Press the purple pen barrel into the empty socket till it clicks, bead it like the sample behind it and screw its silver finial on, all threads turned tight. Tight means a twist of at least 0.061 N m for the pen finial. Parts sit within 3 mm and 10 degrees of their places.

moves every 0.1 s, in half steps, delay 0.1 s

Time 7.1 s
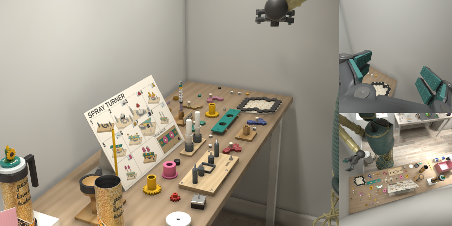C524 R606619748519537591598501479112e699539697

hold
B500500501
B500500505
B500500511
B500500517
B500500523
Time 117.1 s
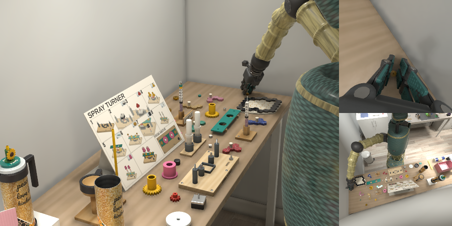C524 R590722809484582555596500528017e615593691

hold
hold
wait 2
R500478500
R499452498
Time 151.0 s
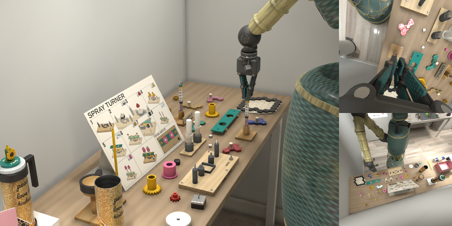C524 R571680694500600500416500555006e637536643

R499500498502608499500
R499498498502600499500
R499498498502562499500
R499498498502522499500
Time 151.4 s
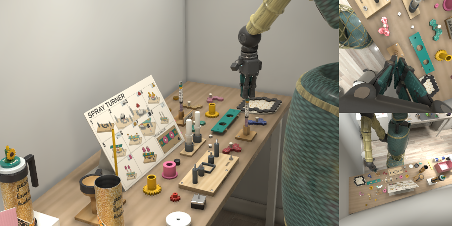C524 R571680694500600500480500598006e621534630

R501498502500504500500
hold
R500498500498500501513
hold
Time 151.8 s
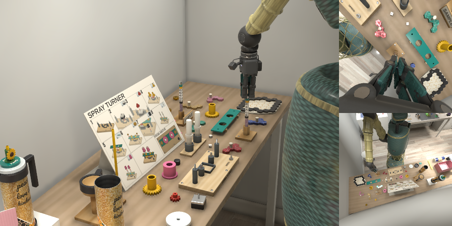C524 R571680694500600500491500600005e618534628

hold
hold
R499502498502496499500
R500500500500464500500
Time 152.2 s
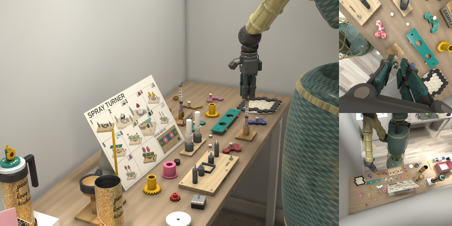C524 R571680694500600500491500600019e619534628

R500500500500424500500e560502545
R503500501500400500500
R503500501500394500500
R499498498500396500500e580518562
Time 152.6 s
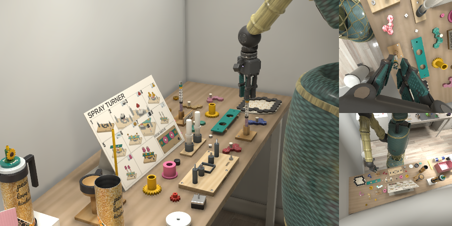C524 R571680694500600500446500584019e628534636

R499498498497396499500
R501500502497394499500
R501500502498396501500e573532563
R497500499500396500500
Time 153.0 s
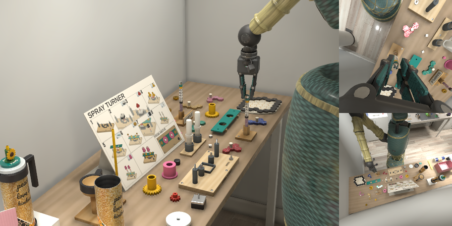C524 R571680694500600500402500521019e645539649

R499500498500396500500e570542561
R500500500498396501500
R501500502498396501500
R500500500500396500500e557550555
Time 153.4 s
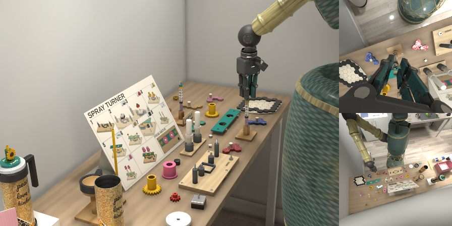C524 R571680694500600500416500446019e660548662

R498498497500394500500
R499500498497396499500
R500500500497396499500e542554547
R500500500500394500500
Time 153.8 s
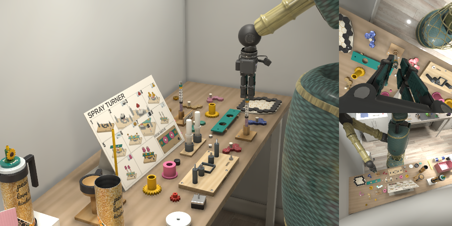C524 R571680694500600500478500402019e670558673

R500500500500394500500e536552539
R499500498500396500500
R500500500498396501500e529550532
R500500500497394499500
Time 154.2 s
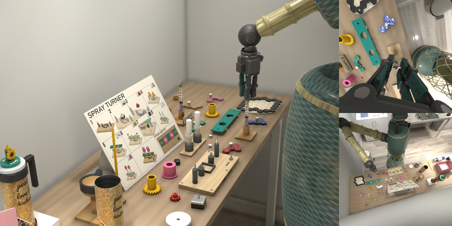C524 R571680694500600500554500416019e678569682

R499500498500394500500e521546527
R497500499500394500500
R499500498498396501500e516542523
R499500498498396501500
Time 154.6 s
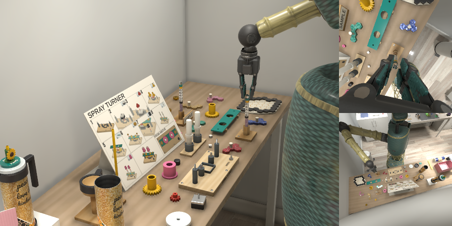C524 R571680694500600500598500479019e683579687

R500500500500396500500e514540519
R500500500499394498500
R500500500499398498500
R499500498498430501500e507524512
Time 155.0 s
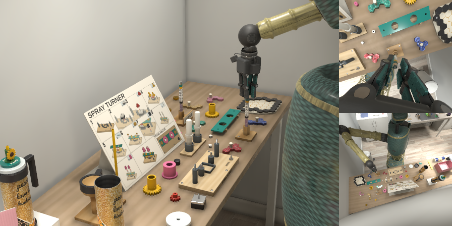C524 R571680694500600500584500554019e686587691

hold
R500500500500494500500
R500500500502500499481
R499498498
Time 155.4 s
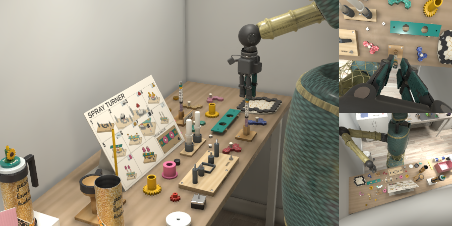C524 R571680694500600500563500577019e687590693

R499498498500500500500
hold
hold
hold
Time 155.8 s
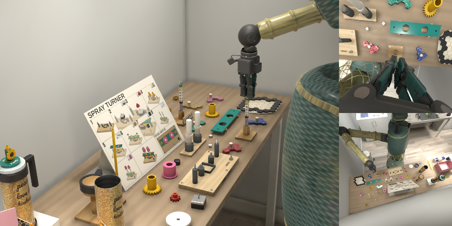C524 R571680694500600500563500577006e686590693

R499500498500546500500
R499500498500590500500e493474488
R499500498502608499500
R500500500502608499500e490466483
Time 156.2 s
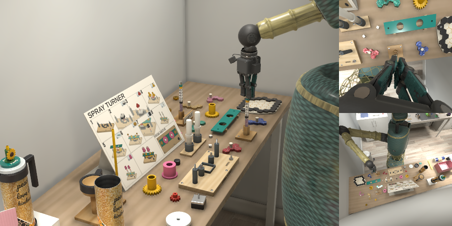C524 R571680694500600500585500553006e686587692

R500500500500608500500
R500498500500610500500e485462479
R499498498502608499500
R499498498502604499500e480458475
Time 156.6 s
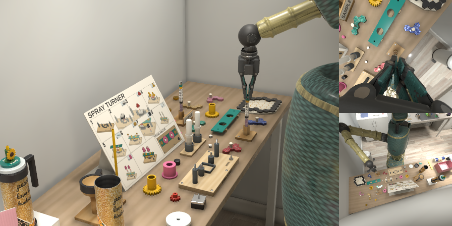C524 R571680694500600500597500475006e683579687

R499498498502580499500
R500498500500552500500
R500498500500538500500
R500498500500536500500e493486492
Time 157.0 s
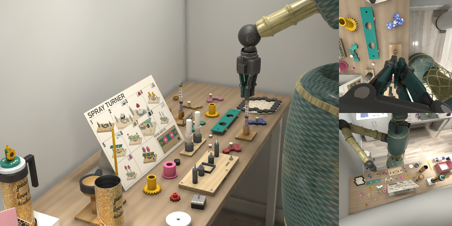C524 R571680694500600500566500425006e679572683

R499498498502536499500
R499498498502540499500
R499498498502564499500e483472480
R499498498500588500500
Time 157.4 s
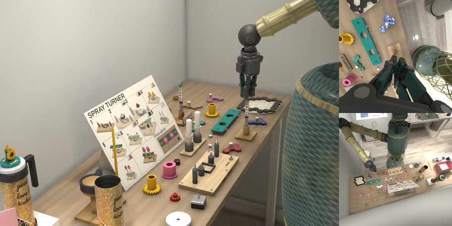C524 R571680694500600500542500409006e677568681

R500498500500576500500
R500498500500552500500
R500498500502538499500
R500498500502536499500e486484488
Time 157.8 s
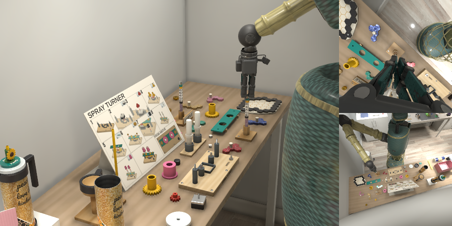C524 R571680694500600500491500400006e673561675

R499498498500536500500
R499498498500540500500
R499498498500564500500
R499498498500592500500e454454455
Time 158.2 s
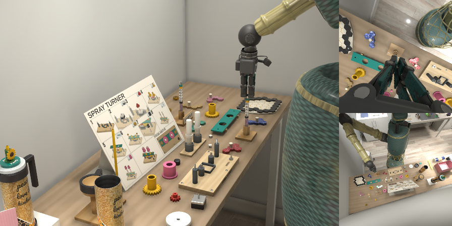C524 R571680694500600500464500407005e669557672

R499498498502606499500e446450449
R499498498502608499500
R499498498500608500500
R499498498500608500500e432458438
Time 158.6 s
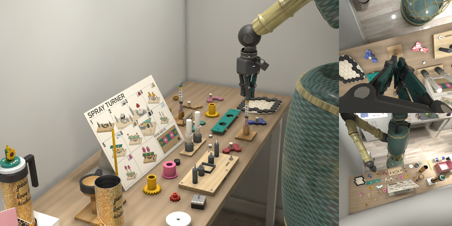C524 R571680694500600500410500456005e658547661

R499498498500608500500
R500498500499608498500e428468439
R501498497499608498500
R499498498502608499500e425476438
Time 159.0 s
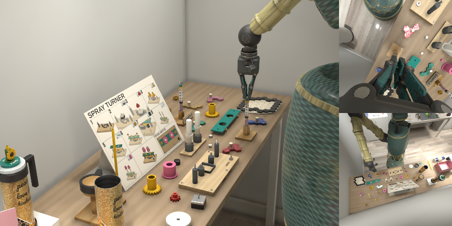C524 R571680694500600500406500535005e643538648

R499498498502608499500
R499498498500608500500
R499498498500608500500e420492438
R499498498501600497500
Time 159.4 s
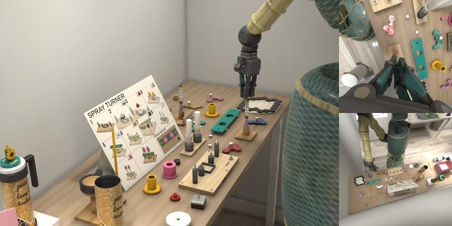C524 R571680694499600500460500592005e627534634

R499498498501562497500
R500498500500522500500
hold
hold
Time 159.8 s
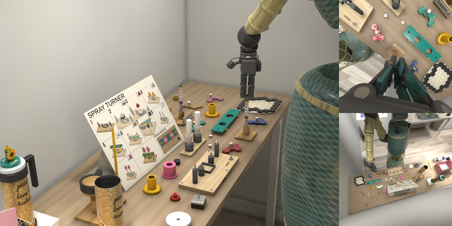C524 R571680694500600500508500600005e616534626

R499498498499500498513
hold
hold
hold
